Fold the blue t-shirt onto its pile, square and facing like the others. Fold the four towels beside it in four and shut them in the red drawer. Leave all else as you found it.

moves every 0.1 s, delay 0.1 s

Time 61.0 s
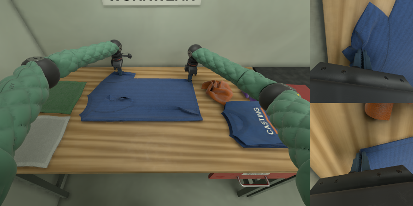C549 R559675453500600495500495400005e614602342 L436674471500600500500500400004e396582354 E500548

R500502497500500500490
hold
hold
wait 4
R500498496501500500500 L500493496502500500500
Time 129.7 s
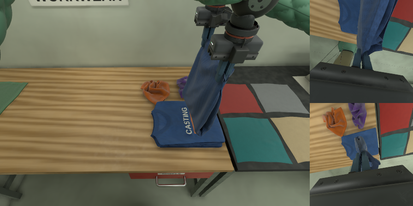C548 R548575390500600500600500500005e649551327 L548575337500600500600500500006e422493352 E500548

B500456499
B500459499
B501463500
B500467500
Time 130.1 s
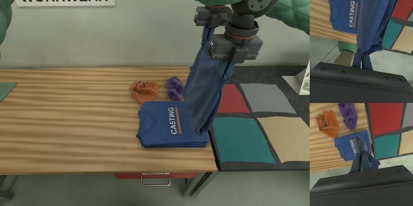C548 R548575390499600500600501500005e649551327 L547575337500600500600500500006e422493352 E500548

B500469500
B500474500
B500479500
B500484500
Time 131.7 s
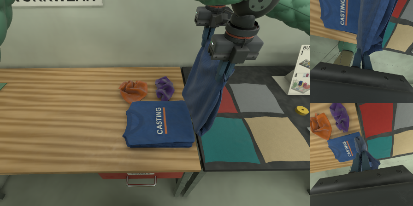C548 R548575390499600500600501500005e652551327 L548575337500600500600500500006e425493352 E500548

hold
hold
hold
hold
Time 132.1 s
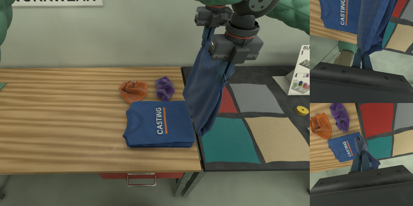C548 R548575390500600500600500500005e652551327 L548575337500600500600500500006e425493352 E500548

hold
hold
hold
hold
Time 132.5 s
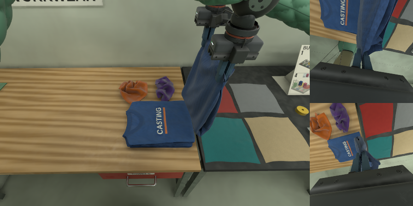C548 R548575390500600500600500500005e652551327 L548575337500600500600500500006e425493352 E500548

hold
hold
hold
R503503500 L504504501
R508509502 L509510503
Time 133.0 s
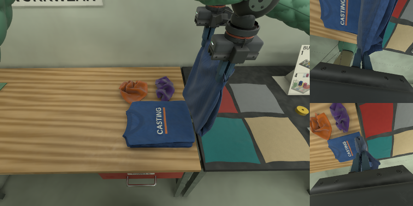C548 R548575390500600500600500500005e652551327 L548575337500600500600500500006e425493352 E500548

R511515504500499500500 L512517504500499500500
R510520504500499499500 L512521504
R504525502 L506526502501499499500
R499528499501500498500 L499528500501499498500e502519508
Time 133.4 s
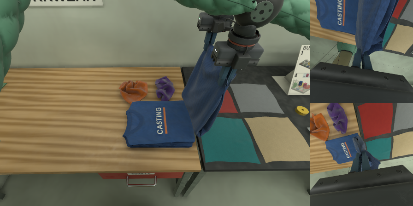C548 R552581392500600500600500501005e654554324 L552581339500600500600500501006e431497354 E500548

R494530498501500496500 L494530498500500496500e497521508
R492527498500499495500 L493526498500500495500
R489522498500499495500 L490523498500500494500
R487515499500500494500 L487516499500500494500
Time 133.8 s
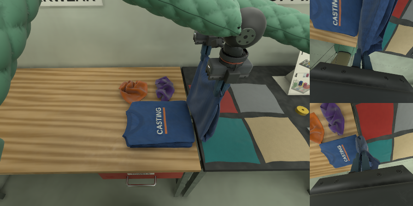C548 R551594392504600500600496501005e653559325 L551594339504600500600496501006e429504356 E500548

R480510499501500493500e480496519 L480511498500500493500
R473508499500500492500e473484525 L473508498500500492500
R468506498500500491500e468478528 L468507498500500491500
R467507498500500491500e467476527 L467507498500500491500e453519497
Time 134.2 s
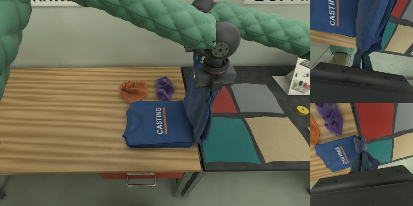C548 R544599392514599500599486501005e645556332 L544599339514599500599486501006e417509357 E500548

R469508498501500492500e468477524 L470508499500500492500
R473509499501500492500e466475523 L473510498500500492500
R475512498500500492500e466485522 L475512498500500492500
R475511498500500492500e462484522 L475512498500500492500
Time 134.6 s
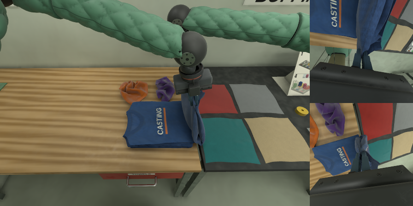C548 R532604392526597501597474501005e634546342 L533604339526597500597474501006e399516355 E500548

R474511498500499492500e461481521 L475511499500499492500
R475511499500500492500e460487520 L475513498500500492500
R475512499500500492500e458485519 L475513498501500492500
R475514498500500492500e456485518 L475514499501500492500
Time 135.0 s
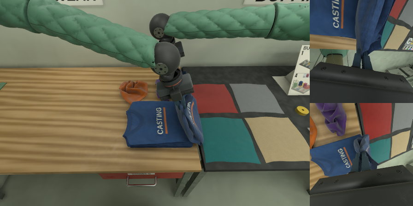C549 R522609392536593500593464501005e620538349 L523609339536593500593464501006e383524350 E500548

R475513498500500492500e454484517 L476513498500500492500
R476514498500500492500e452487516 L476514498500500492490
R477513499501500492500e452494515 L477515498500500492500
R477514499501500492500e453502514 L477516499500500491500
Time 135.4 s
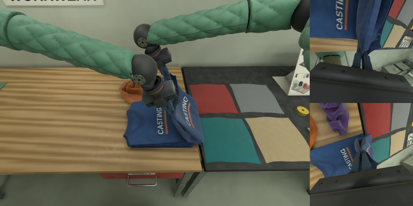C549 R513616392547588500588453501005e603530356 L513616338547588500588453501006e367534344 E500548

R478515498500499492500e450497512 L479515499500500492500
R478516499500499492500e449494510 L479515499500500492500
R479515498500500492500e452502509 L479516498500500492500
R481515498500500492500 L480516498500500492500
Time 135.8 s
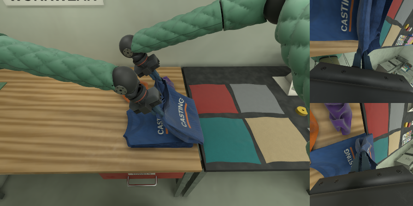C549 R503623392557582501582443501005e584526360 L504622339557582500582443501005e352543334 E500548

R484512499500500494500 L485512499501500493500
R490508499501500496500 L490509499500499495500
R496504499501500498500 L496504498
L501501498500500500500
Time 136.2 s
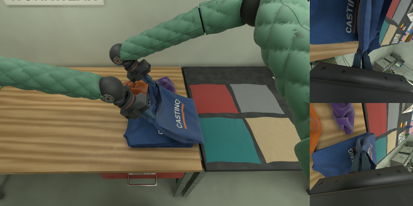C548 R497628392564577501577436501005e573529363 L497628339565576501576435501005e343551325 E500548

hold
hold
hold
hold
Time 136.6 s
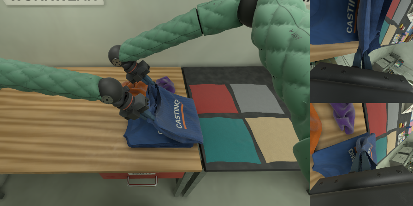C548 R496629392565576501576435501005e571530363 L497628339565576501576435501005e342551325 E500548

R501498499
R503498499 L503499498
hold
R502499499
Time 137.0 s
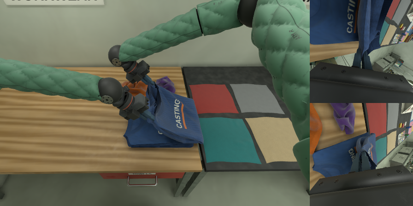C548 R497628392565576501576435501005e572530363 L497628339565576501576435501005e342551325 E500548

hold
hold
hold
hold
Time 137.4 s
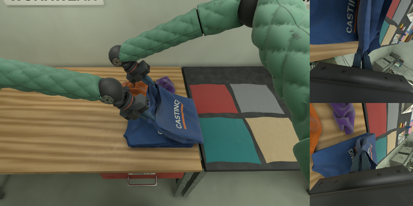C548 R497629392565576501576435501005e571530363 L497628339565576501576435501005e342551325 E500548

hold
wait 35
R497502499500500498500 L498502499500500498500
R493505499500500496500 L493506499500500496500
R488510499500500494500 L488511498500500494500e485508484
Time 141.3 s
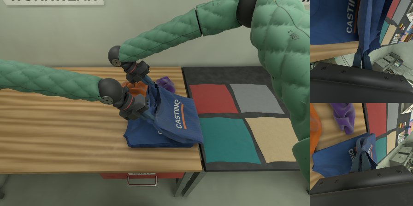C548 R495630392566575501575434501005e570530363 L496629339566575501575434501005e341552324 E500548

R485512499500500493500 L485513498500500493500e484511481
R485514498500500493500 L485514498500500493500e485512481
R486515498500500493500e459511500 L486515498500500493500e486513481
R487514499500500493500e453502498 L488515498501500493500e486512482
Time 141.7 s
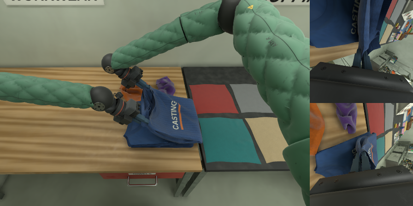C548 R490635392573569500569427501005e560535364 L490635339573569500569427501005e335556316 E500548

R486514499501500492500e453507497 L488515498501500492500e487512482
R486515498501500492500e459520498 L487516498500500492500
R487516498500499492500e464526498 L487517498500500493500
R488515500500499493500e465525497 L489516499500500493500
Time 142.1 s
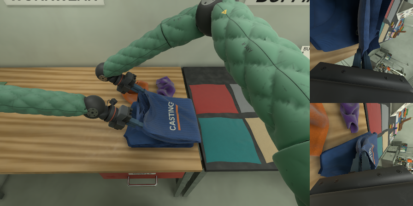C548 R484642392580560501560420500005e544537363 L484642339580560501560420501005e329561309 E500548

R488517499500500493500e464525495 L489517498500500493500
R488516498500500493500e467526494 L490516498500500492500
R488516498500500492500e466529493 L490516497501500492500
R489517499501500492500 L490517498501500492500
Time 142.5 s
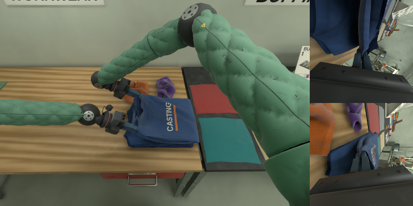C548 R479649392585552501552415501005e532544362 L479649339586552500552414501005e325569300 E500548

R490516499501500492500 L490516498500500492500
R492514499500499494500 L492513498500499493500
R495509499500499496500 L495509498
L499504499501500498500
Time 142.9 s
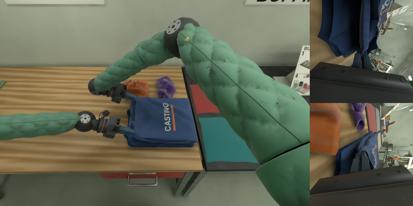C548 R475655392590543501543410501005e522553360 L475655338590543501543410501005e322583288 E500548

R501500499
hold
hold
hold
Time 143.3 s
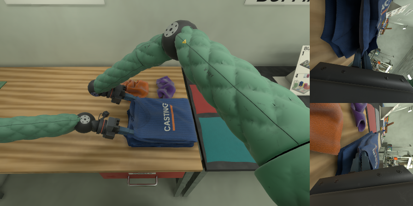C548 R474656392591542501542409501005e521554359 L475656339591542501542409500005e321585286 E500548

hold
hold
L503498499
hold
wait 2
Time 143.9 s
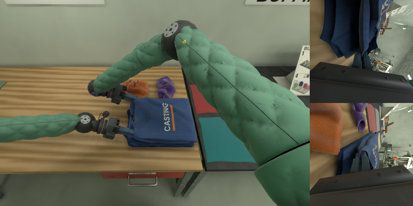C548 R474656392591542501542409501005e521554359 L475656339591542501542409500005e321585287 E500548

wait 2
L501499499
R501499499 L501500499
R500504499500501502500 L500504499500500503500
R498509499500501504507 L499509499500500505507
R499509499500500504500 L499508499500500504500e503494508
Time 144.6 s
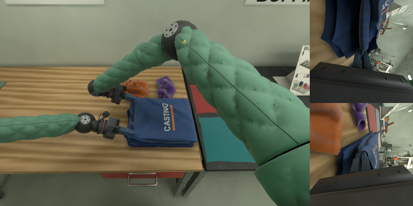C548 R474657392590543501543410500005e521555359 L475657339590543501543410500005e321585287 E500548

R500505499500499503511 L499504499500500502511e502498503
Le501501500
R501499498500500500514 L501500498500500501514
hold
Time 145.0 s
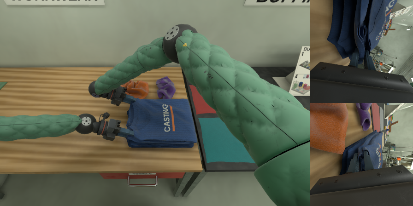C548 R474661392588547501547412501016e521557359 L474661339589546501546411500016e322583289 E500548

hold
hold
R500499499500500501500 L500499499
R494498499500500502500 L495498499500500502500
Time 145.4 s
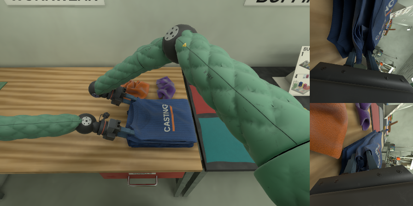C548 R474660392589546501546411501029e521557359 L474660339589546501546411501030e322583290 E500548

R487497499500500503503 L488497499500500503503
R480495499500500504500 L480495498500500504500
R475493498500500506500 L476492498500500506500
R473490498500500508500 L474490499500500508500
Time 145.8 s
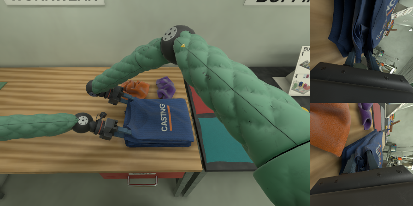C548 R469660392587549501549413501032e519558359 L469660339587549501549413501033e319580286 E500548

R475488499501500509500 L477488499500500509500
R476485499500500511500 L477486499500500511500
R476483498500500512503e494494498 L478484498500500512500
R478483499500500513500 L477483499500500513503
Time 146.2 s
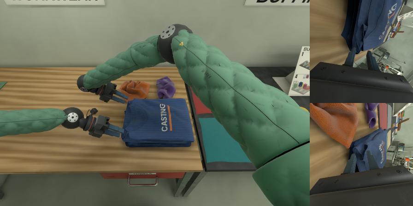C548 R458656392580559501559420501032e518556358 L459656339580559501559420501033e316571281 E500548

R480483499500500513504 L477483498500500513500
R482483499500500513500 L477483499500500513500
R483483498500500513500 L478483499500501513500e495483492
R485484498500500513500 L478483499500501513500
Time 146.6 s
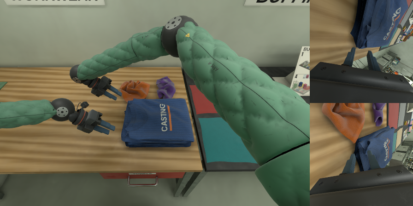C548 R449649392568573501573432501036e521551359 L449649339568573501573432501036e312563275 E500548

R487483499500500513500 L478483499499500513503
R487483499500500513500 L478483498499500514500
R488482499499500513503e510496502 L478483498500500514500
R490482499499500514500e512496503 L478483498500500514500
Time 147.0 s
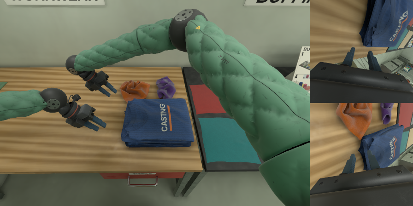C548 R442643392554584501584446501036e527547361 L439643339554584501584446501039e311557271 E500548

R491483499500500513504 L479484499500500513500
R494486499500501511500 L483486499500500511500
R497490499500500508500 L489490499500500508500
R499494499 L494494499
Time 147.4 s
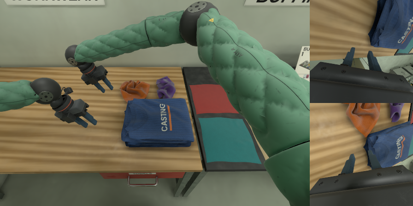C548 R438637392538592500592462501040e534543363 L430637338538592501592462501039e309554268 E500548

hold
hold
hold
hold
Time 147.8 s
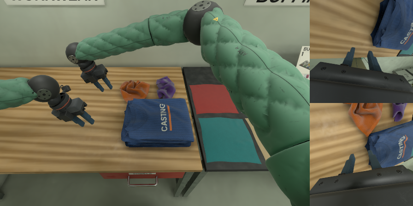C548 R437635392535594501594465501040e536543363 L428635338535594501594465501039e309553268 E500548

R502498499
R503498499
R503498499
hold
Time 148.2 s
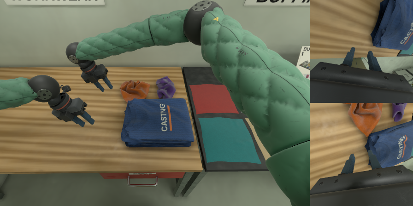C548 R438635392535594501594465501040e536543363 L428635338535594501594465501039e309553268 E500548

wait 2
B500503500
B500508500
B500514500
B500520500
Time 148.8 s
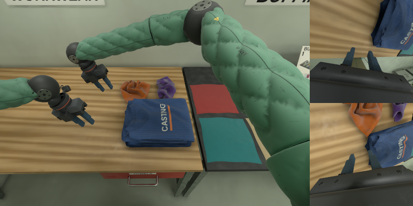C548 R438635392535594501594465501040e536543363 L428635338535594501594465501039e308553268 E500548

B500526500
B500530500
B500535500
B500539500
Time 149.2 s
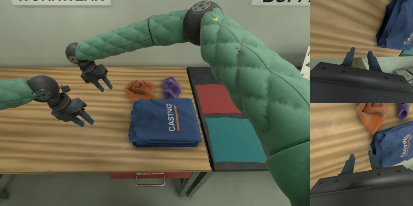C548 R437635392535594501594465501040e536543363 L428636338535594501594465501039e309553267 E500548

B501542501
B501545501
B500546500
B500547500
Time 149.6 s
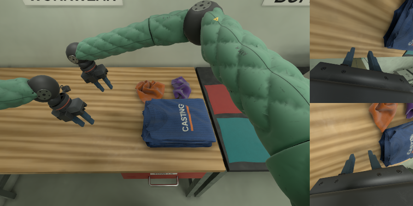C548 R438635392535594501594465501040e536543363 L428635338535594501594465501039e309553268 E500548

B500546501
B500545501
B500543500
B501541500
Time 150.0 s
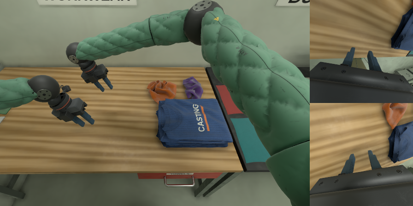C548 R438635392535594501594465501040e537543363 L429636338535594501594465501039e310553268 E500548

B501537500
B500533501
B500529501
B500523500
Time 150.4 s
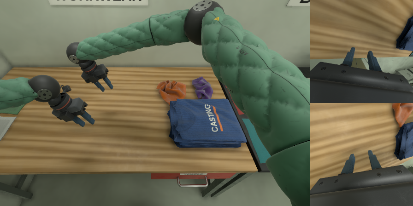C548 R438636392535594500594465501040e538543363 L429636338535594501594465501039e310553268 E500548

B500517500
B500511500
hold
hold
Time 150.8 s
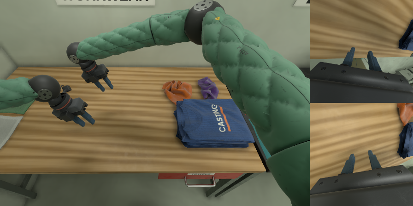C548 R439635392535594501594465501040e538543363 L429635338535594501594465501039e310553269 E500548

hold
hold
hold
R512497503500501501500 L506499504500500501500
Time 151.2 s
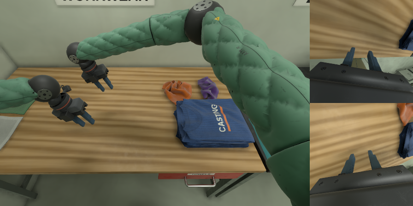C548 R438635392535594500594465501040e537543363 L428635338535594501594465501039e309553268 E500548

R527496508501502502500 L515499511500501502500
R544495516501503503500e537500505 L526499520501502503500
R552495518501503504500e544497504 L531500525501502504500
R555495520501503505500e547499503 L532500526501503505500
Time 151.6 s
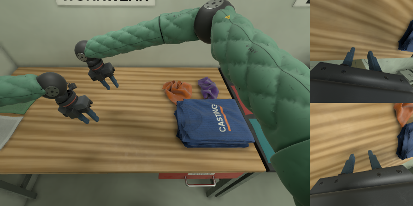C548 R448635395533594501594467499040e548542365 L434636343533595501595467500039e313553278 E500548

R553495519501504504500e545501501 L531501527501503504500
R550496518501504504500e543502499 L530501526501502504500
R549495518501504504500e541502498 L530502528501502504500
R549496519501504504500e539504497 L531502529501502504500
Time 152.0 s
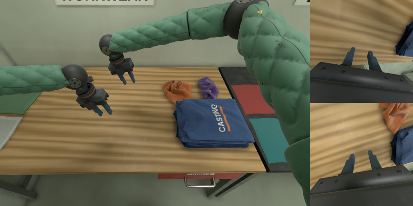C548 R468633403527596500596473493040e568539364 L445637354527596500596473496039e322553298 E500548

R548497519501504504500e536505496 L531503529501503504500
R548498520501504504500e535506495 L531504530501503504500
R546498519501503504500e534508494 L531504531501503504500
R545498520501504503500e530509494 L531504532501502503500
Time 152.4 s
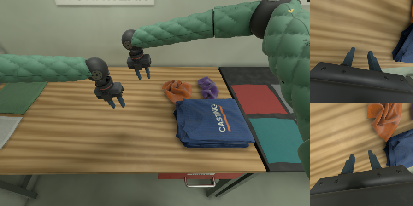C549 R487632411521598500597479488040e586538362 L457638366521598500597479492039e335552316 E500548

R543498519501504503500e528507493 L530505531501502503500
R541498519501504503500e525506493 L529505531501503503500
R541497520501504504500 L530505532501503504500
R539499519500504504500 L530506532501503504500e543504534
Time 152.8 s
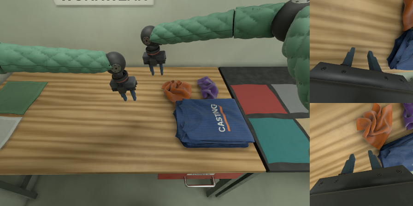C549 R505632420516599501597484482040e601539358 L469641380517599500598483488039e349552331 E500548

R538500519500504503500 L530508533501503504500e544506532
R536501520501504503500 L529509534501503503500e545508530
R536503521501504503500 L529511535500502503500e545510528
R535507519500504503500 L529514535501503503500e546514526
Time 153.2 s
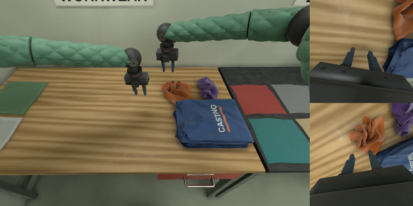C549 R520633428511599500597489476040e611541354 L481645394511599500598489484039e365554343 E500548

R534506520501504503500 L530514537501503503500e549515525
R533507520501504503500 L529516538501503503500e550516523
R532508519501504503500 L528518538501503503500e553516522
R531510520500505503500 L528520539501503503500
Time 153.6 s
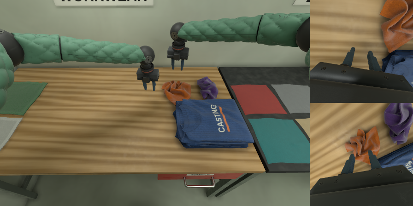C549 R534637437507600500595493471040e617545351 L493652409507600500598493480039e382557352 E500548

R529510521500505503500 L529519540501503503500
R527512521501504503500 L528521541501503503500
R526512519501504503500e494518503 L527521539501503503500e562524513
R521510515501503502500 L521517532501503502500e552521508
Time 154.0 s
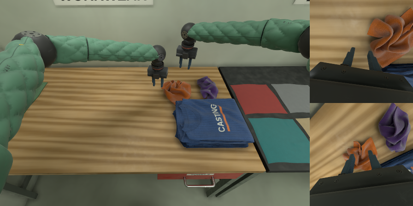C549 R546641446502600500594498465040e621550349 L505660426502600499597497476039e403563359 E500548

R514505511501503501500 L515511522501502501500e541518505
R505501505 L505505511
hold
R498498498500500500500 L498498499
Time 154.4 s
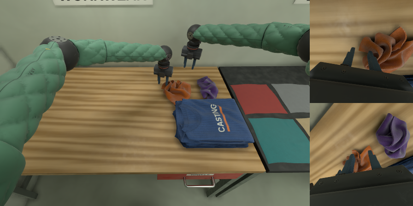C549 R552645451500600500592500461040e621552348 L511666436500600499596500473039e416568361 E500548

hold
hold
hold
R498498499 L499499499
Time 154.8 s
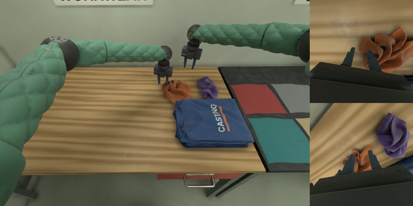C549 R553645451500600500592500461040e621552349 L512666436500600500596500473039e416568362 E500548

R496498499 L497499499
R496498499 L496498499
R497498499
hold
